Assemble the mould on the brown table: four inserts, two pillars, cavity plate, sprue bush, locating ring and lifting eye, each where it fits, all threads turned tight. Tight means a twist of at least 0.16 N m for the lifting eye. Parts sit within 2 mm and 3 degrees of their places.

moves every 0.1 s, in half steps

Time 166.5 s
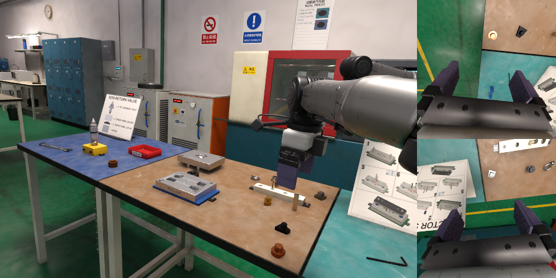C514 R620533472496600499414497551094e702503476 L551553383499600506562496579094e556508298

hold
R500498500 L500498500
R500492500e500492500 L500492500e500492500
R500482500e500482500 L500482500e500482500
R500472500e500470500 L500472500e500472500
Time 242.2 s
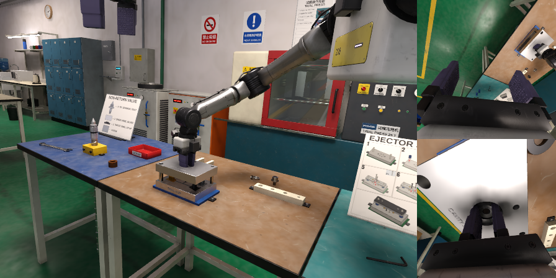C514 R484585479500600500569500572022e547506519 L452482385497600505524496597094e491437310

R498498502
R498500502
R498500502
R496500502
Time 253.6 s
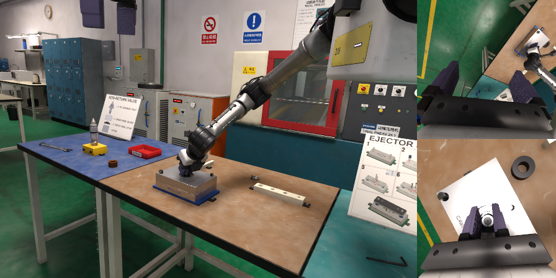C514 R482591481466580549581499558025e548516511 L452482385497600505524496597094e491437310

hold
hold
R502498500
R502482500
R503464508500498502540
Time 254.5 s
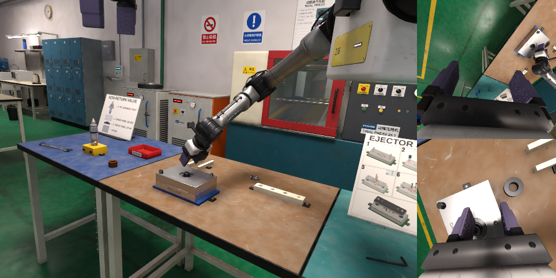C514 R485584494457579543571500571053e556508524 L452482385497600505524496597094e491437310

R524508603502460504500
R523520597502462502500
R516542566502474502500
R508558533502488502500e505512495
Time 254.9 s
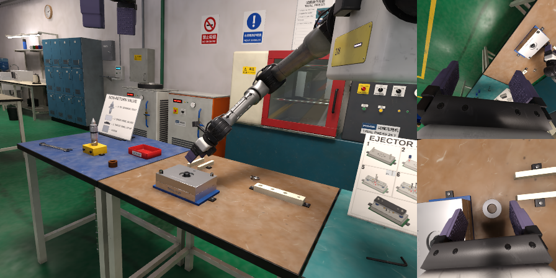C514 R489588514446578532551500586078e568501533 L452482385497600505524496597094e491437310

R504546504500496500500
hold
R500500502500500500500
hold
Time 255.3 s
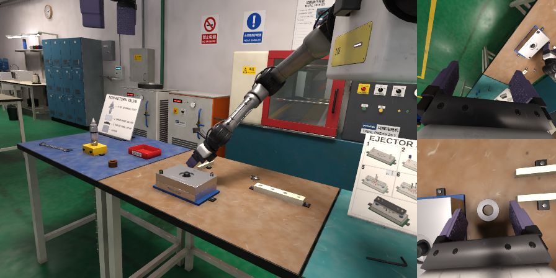C514 R490594515445578531549500587078e567503531 L452482385497600505524496597094e491437310

R498504500500500500488
R489524505
R481546510
R479552508
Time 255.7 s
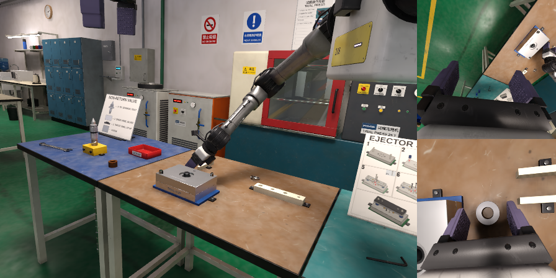C514 R488599516445578531549500587066e565506529 L452482385497600505524496597094e491437310

R483542506
R491524505
R498508504
hold
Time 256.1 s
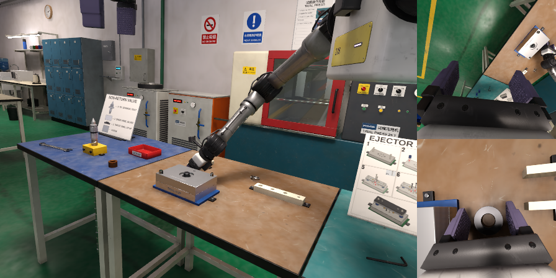C514 R485605516445578531549500587066e562510525 L452482385497600505524496597094e491437310

hold
R500500500500500502460
R500500500500500502460
R500500500500500500460
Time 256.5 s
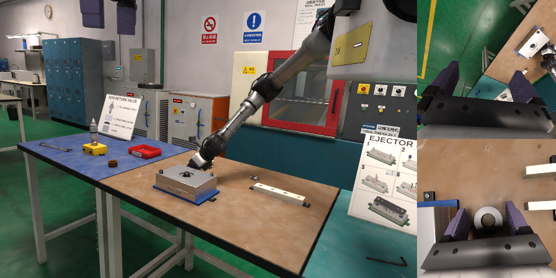C514 R485605517444577531549500587066e563510525 L452482385497600505524496597094e491437310

hold
R498500500500500500460
R500500500500500500490
R500500500500500500490
R500500500500500500490
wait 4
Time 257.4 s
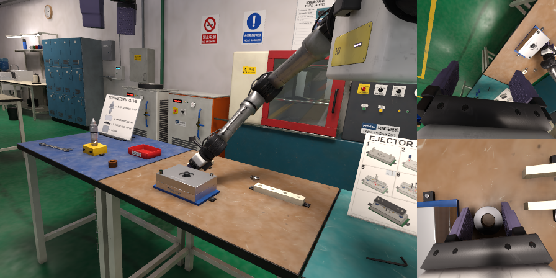C514 R485604517445577531549500587053e562510525 L452482385497600505524496597094e491437310

R500482500
R500460500
R498440500
R498432496500502500500
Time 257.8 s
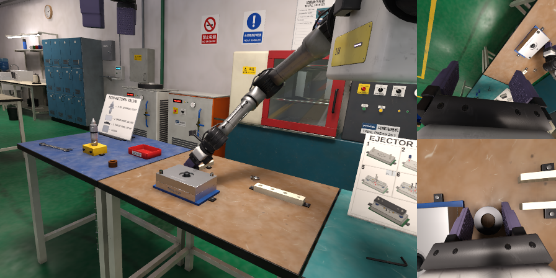C514 R485596516445577531549500587053e564505529 L452482385497600505524496597094e491437310

R497428475500508500500
R494430451500514500500
R487450418500522500500
R486470394500530500500
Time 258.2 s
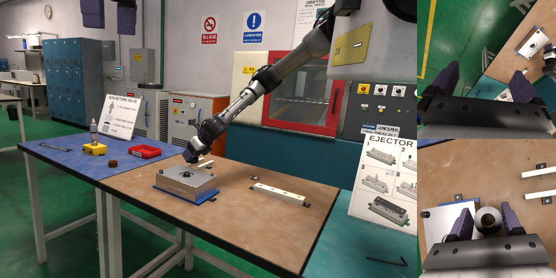C514 R484584505449577537559500581053e562502530 L452482385497600505524496597094e491437310

R486484378500534502500
R486488382500532502500e437544432
R491500408500526500500e447536439
R493510443500516500500
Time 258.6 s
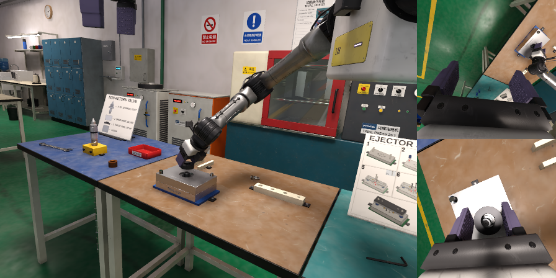C514 R482583483457577547574500567053e551510518 L451482385497600505524496597094e491437310

R499512474500508500500
hold
hold
hold
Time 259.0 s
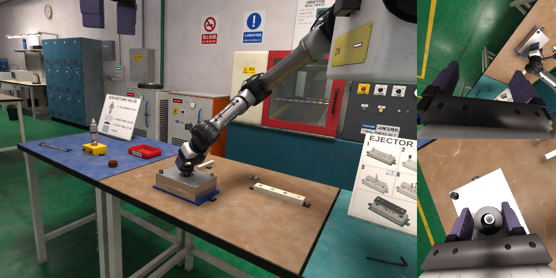C514 R482584481458577548576500565053e549512515 L452482385497600505524496597094e491437310

hold
R500500500
R500504500
R500508500
R500512500
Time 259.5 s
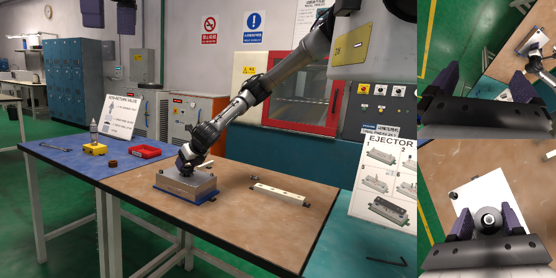C514 R482585481458577548576500565053e549513515 L452482385497600505524496597094e491437310

R500512500
R500510500
R500510500
R500512500
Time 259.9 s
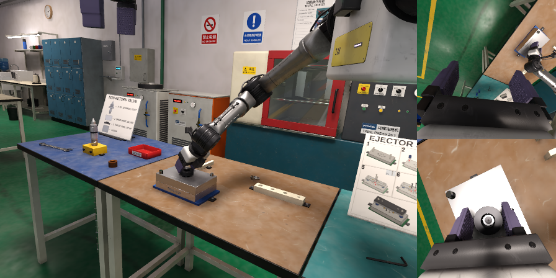C514 R482588481458577548576500565053e549514514 L452482385497600505524496597094e491437310

R500512500
R500510500
R500508500
hold
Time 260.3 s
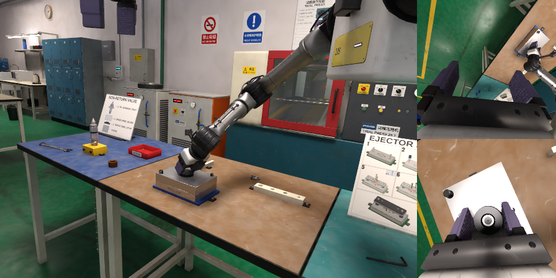C514 R482589481458577548576500565053e549515513 L452482385497600505524496597094e491437310

hold
hold
R500502500500500500513
hold
hold
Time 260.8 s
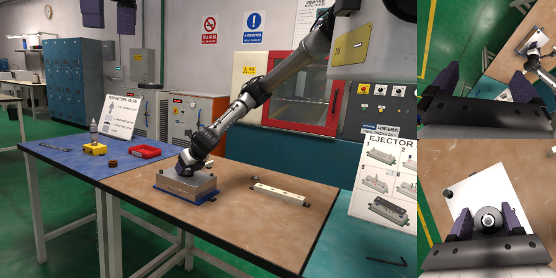C514 R482590481458577548576500565057e549515513 L452482385497600505524496597094e491437310

hold
R500498500
R502480502500504500500
R505462505500510500486
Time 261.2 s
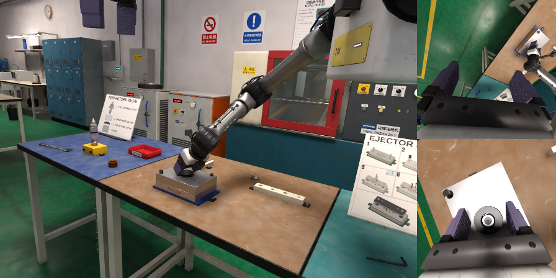C514 R482588481459577548576500565066e549515513 L452482385497600505524496597094e491437310

R519464512502528500500
R532478518504548500500
R542494517506560499500
R542502517506564499500
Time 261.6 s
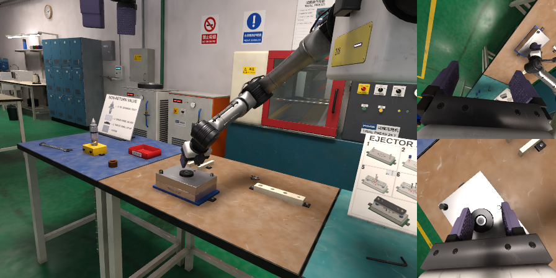C514 R488583484475576560592499540052e550516512 L452482385497600505524496597094e491437310

R542504519504564500500
R544504519504564500500
R544504519506564501500
R545504515506564499500
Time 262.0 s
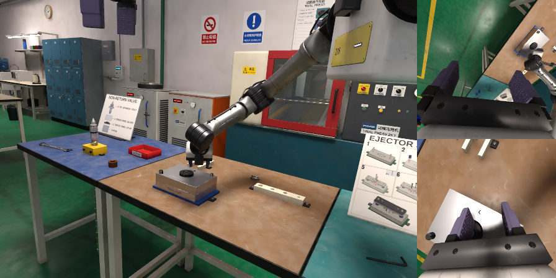C514 R497584488504574567600499495052e551521509 L452482385497600505524496597094e491437310

R543504515504562498500
R543504515504562498500
R543504515504562496500e502502498
R543504513504562496500e489484511
